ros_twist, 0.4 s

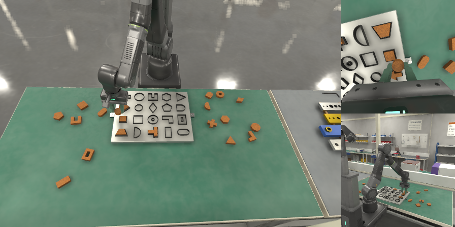R 410 -211 69, 0 0 -100, -13 -99 0, 33. Base. Camera 1004 -47 853, -59 9 -80, 6 100 7

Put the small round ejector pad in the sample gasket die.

twist: {linear: {x: -0.094, y: 0.187, z: -0.012}, angular: {x: 0.00, y: 0.00, z: 0.00}}
gripper: {position: 0.023}
cmd_vel: {linear: {x: 0.000, y: 0.000}, angular: {z: 0.000}}
